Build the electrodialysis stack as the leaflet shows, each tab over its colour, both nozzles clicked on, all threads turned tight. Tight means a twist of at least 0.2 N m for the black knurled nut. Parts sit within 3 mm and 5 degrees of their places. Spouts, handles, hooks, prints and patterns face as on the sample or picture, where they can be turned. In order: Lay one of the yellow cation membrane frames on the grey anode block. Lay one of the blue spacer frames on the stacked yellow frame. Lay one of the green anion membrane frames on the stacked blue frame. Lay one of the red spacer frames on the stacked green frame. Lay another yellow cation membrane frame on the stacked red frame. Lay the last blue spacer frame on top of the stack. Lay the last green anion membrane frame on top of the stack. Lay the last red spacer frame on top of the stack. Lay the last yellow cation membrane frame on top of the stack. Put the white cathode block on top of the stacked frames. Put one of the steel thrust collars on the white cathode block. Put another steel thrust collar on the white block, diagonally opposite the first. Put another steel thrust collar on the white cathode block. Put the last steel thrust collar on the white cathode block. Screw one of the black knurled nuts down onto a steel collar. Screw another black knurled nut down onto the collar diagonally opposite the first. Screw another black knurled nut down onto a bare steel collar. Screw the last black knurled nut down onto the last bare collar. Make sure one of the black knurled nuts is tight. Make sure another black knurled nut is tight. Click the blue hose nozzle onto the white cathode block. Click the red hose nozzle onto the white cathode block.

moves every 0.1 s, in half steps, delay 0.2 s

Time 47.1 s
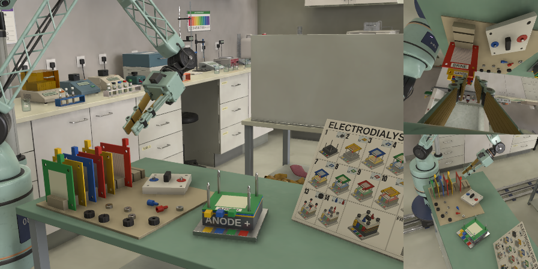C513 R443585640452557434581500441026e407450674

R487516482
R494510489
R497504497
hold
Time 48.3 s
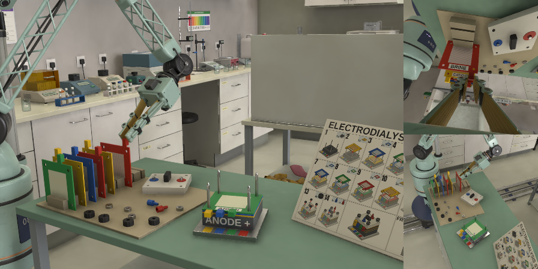C513 R439590635452557434581500441016e408450672

R500474500
R500444500
R501414497506500498500
R512404491511498496500
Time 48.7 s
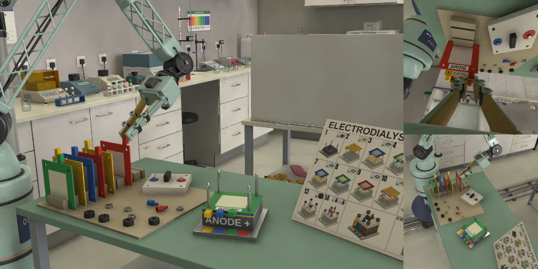C513 R440589635452557433581500441016e407449672

R538422471515498494500
R566454449514498492500
R587482435512498493500
R590494432512496493500
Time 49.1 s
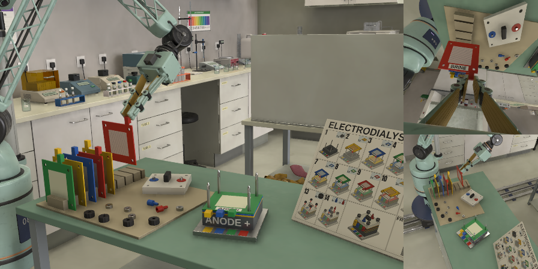C513 R444570631456566439582502443016e393440666

R591498429512492491500
R590498428513492489500
R581500427516492485500
R572502424522492483500
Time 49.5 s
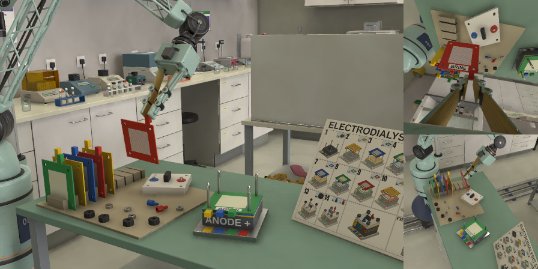C513 R463568618459574447582505444016e398442656

R563502417527492481500
R560502411531490480500
R558504405533490479500
R558504405532492477500
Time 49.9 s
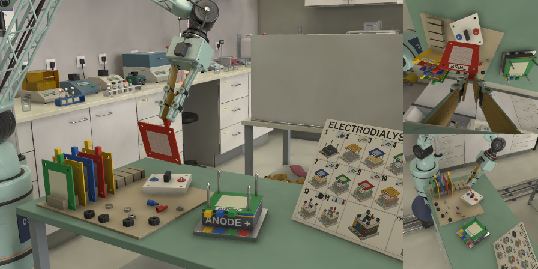C513 R477568602467585459585507448016e400443645

R560504403532492477500
R560504403534492477500
R560504403535492478500
R558504403533492479500
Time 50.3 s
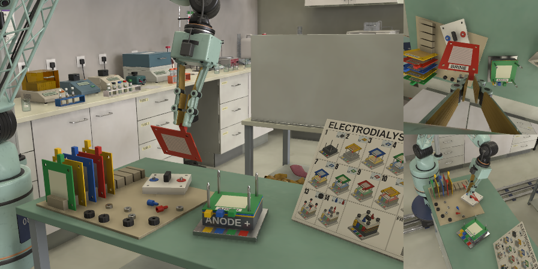C513 R489568583481596480588508454016e399443630

R560506403533494479500
R560506403532494477500
R560506403534494477500
R558504403535494478500
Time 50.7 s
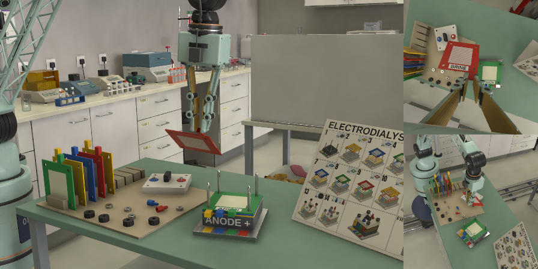C513 R501568564493600504592508461016e404450611

R560506403535494478500
R558508405535494478500
R554508411533496479500
R550506422530496482500
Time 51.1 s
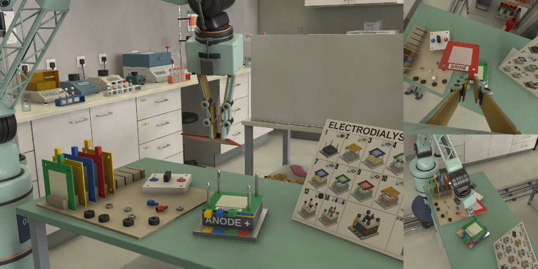C513 R513568545505596528594505467016e411464589

R540512436526496484500
R530520450523498487500
R518534468515500490500
R512546481
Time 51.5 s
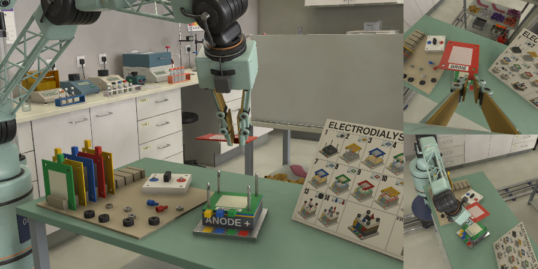C513 R523569530512588546596502471016e420486568

R506538493
R503522497
hold
hold
